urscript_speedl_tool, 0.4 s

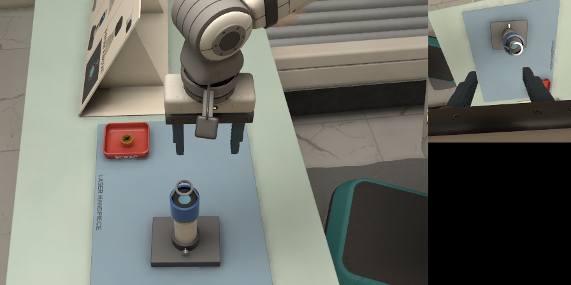R 7 600 456, 0 100 0, -100 0 -5, 66. Camera 880, 2 79 61, 100 -3 0

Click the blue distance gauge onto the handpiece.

speedl(in_tool([-0.005, -0.014, -0.008, 0.00, 0.00, 0.00]), a=5)
rq_move(103)
